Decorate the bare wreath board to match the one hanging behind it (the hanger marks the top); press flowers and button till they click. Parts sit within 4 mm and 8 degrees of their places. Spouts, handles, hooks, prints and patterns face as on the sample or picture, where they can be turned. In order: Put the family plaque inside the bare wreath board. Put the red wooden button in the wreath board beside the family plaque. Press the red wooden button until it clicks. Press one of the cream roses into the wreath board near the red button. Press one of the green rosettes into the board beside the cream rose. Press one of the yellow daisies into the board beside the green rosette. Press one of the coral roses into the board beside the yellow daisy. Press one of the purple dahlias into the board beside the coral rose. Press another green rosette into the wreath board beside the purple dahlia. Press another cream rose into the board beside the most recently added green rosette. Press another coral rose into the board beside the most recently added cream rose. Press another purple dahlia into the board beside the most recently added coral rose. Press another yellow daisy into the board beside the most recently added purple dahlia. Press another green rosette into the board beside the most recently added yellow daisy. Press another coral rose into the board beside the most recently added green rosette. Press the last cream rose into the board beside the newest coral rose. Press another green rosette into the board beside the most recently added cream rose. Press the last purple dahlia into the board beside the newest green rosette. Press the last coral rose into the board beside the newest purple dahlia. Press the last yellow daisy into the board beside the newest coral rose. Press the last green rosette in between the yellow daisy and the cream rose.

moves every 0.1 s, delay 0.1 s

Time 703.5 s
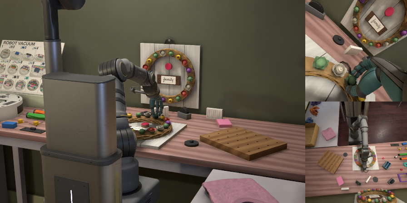C515 R505636719500600500551500586029t512516604i521558605m505558605e466570624

R496452482t500495500i500507500m500507500
R494455471t500490500i500512500m500512500
R491462461t501487500i499515500m500515500
R491470459t501491500
R493479466
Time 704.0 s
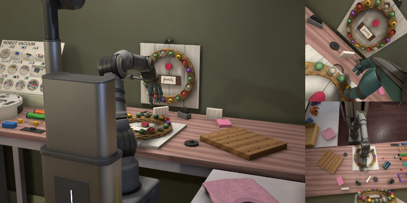C515 R503618710500600500551500586054t512506604i520572606m506572605e468563610

R496487476
R498494487
hold
hold
hold
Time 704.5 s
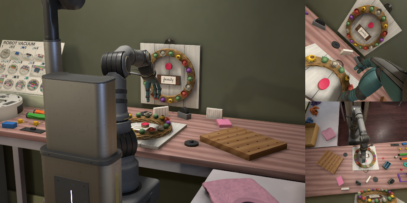C515 R501614702500600500551500586060t513503604i520576606m506576605e471561603

hold
hold
hold
hold
hold
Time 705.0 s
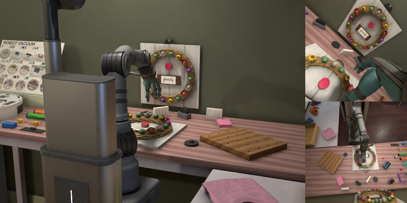C515 R501614702500600500551500586060t513503604i520576606m506576605e471561603

hold
hold
hold
hold
hold
